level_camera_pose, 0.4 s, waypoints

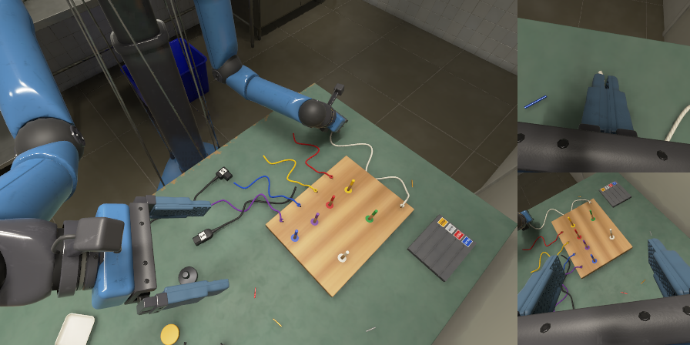R -77 346 96, 78 58 23, 29 0 -96, 94. L 261 733 633, 57 67 47, 63 0 -78, 2. Base. Camera 762, -2 86 50, 100 3 0
R481587274578558523529500404094 L565683408557567547563500422002 B500500500

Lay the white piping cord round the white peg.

R479587273 L571663399561567543558501418000
